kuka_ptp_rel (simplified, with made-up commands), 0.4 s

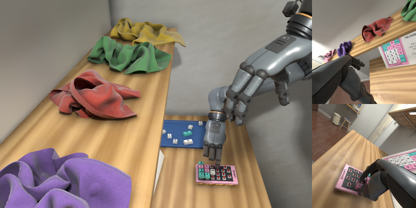R joints -24 38 0 115 66 -59 -51, 381 -319 53, 2 4 -100, 64 77 4, 10, tips 16 27 124, 25 64 125, 6 44 75, -13 40 66. L joints 89 52 -59 109 -112 93 -107, 500 0 453, 0 0 -100, -100 0 0, 96, tips 17 13 122, 29 -106 123, 6 -107 125, -18 -107 121. Torso joints 787. Camera 825 399 715, -27 -84 -47, -95 32 -3

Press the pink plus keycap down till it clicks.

R: PTP_REL {A1 0.86, A2 -2.56, A3 3.21, A4 -4.24, A5 11.66, A6 -0.26, A7 -9.02}
R: GRIP(10.3)
L: PTP_REL {A1 -0.04, A2 0.04, A3 0.00, A4 -0.06, A5 0.01, A6 -0.06, A7 -0.08}
